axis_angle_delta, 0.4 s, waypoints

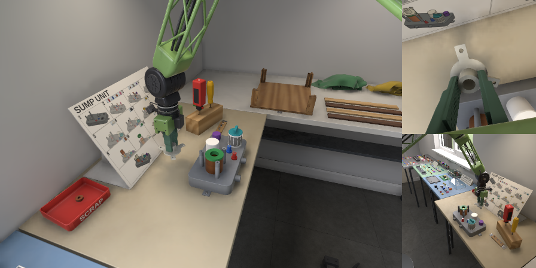R 896 61 80, 0 0 -100, 37 -93 0, 29. Camera 387 480 546, 56 -63 -53, -75 -66 -2

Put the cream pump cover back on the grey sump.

position: -5.8 -1.8 5.1; rotation: -0.26 0.96 -0.10 0.2; gripper: 2.0
